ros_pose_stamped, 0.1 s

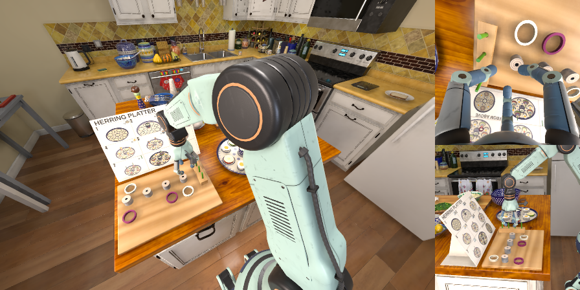R 464 115 100, 0 -1 -100, 28 96 -1, 44, tips 0 -30 147, 26 15 146, -26 15 147. Base. Camera 45 172 616, 64 -33 -70, -47 -89 0
pose: {position: {x: 0.4640, y: 0.1149, z: 0.0997}, orientation: {x: -0.141, y: -0.990, z: 0.004, w: 0.001}}
gripper: {position: 0.0440}
thumb: {thumb_x: 0.0000, thumb_y: -0.0298, thumb_z: 0.1468}
index: {index_x: 0.0259, index_y: 0.0147, index_z: 0.1462}
middle: {middle_x: -0.0265, middle_y: 0.0150, middle_z: 0.1468}
base: {forward: 0.0000, left: 0.0000, turn_left: 0.000}

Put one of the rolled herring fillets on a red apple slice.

pose: {position: {x: 0.4585, y: 0.1325, z: 0.0857}, orientation: {x: -0.141, y: -0.990, z: 0.001, w: 0.003}}
gripper: {position: 0.0443}
thumb: {thumb_x: 0.0000, thumb_y: -0.0306, thumb_z: 0.1463}
index: {index_x: 0.0262, index_y: 0.0148, index_z: 0.1462}
middle: {middle_x: -0.0264, middle_y: 0.0147, middle_z: 0.1461}
base: {forward: -0.0001, left: 0.0001, turn_left: 0.000}
